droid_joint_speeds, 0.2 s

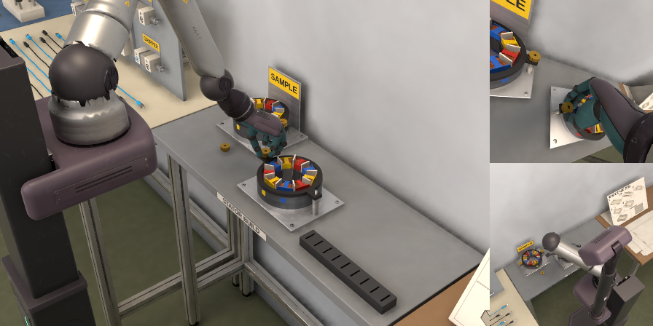R joints -38 62 -27 117 22 -19 35, 489 36 935, 0 0 -100, 89 -46 0, 13, tips 12 31 124, 25 61 126, 5 57 123, -10 43 56, -22 41 51. Torso joints 881. Base. Camera -268 -969 1806, 46 67 -58, 81 -58 -2

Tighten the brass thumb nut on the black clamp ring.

[0.00, 0.00, 0.00, 0.00, 0.00, 0.00, 0.00, 1.00, -0.049, -0.101, 0.059, 0.010, 0.059, 0.032, -0.002, 0.028, 0.017, 0.000, 0.000, 0.000, 0.000, 0.000, 0.000, 0.000, 0.000, 0.001, 0.00]
